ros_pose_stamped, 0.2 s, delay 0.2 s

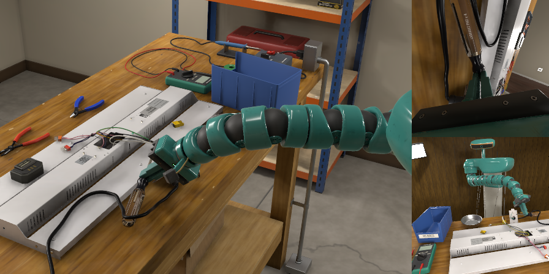R 479 604 64, 52 55 -66, 17 69 70, 5. Camera -632 849 808, 82 -29 -49, -31 -95 3
pose: {position: {x: 0.4792, y: 0.6044, z: 0.0635}, orientation: {x: 0.179, y: 0.893, z: 0.351, w: 0.218}}
gripper: {position: 0.0048}

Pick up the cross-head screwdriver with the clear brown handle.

pose: {position: {x: 0.5057, y: 0.5892, z: 0.0923}, orientation: {x: 0.164, y: 0.891, z: 0.340, w: 0.253}}
gripper: {position: 0.0000}
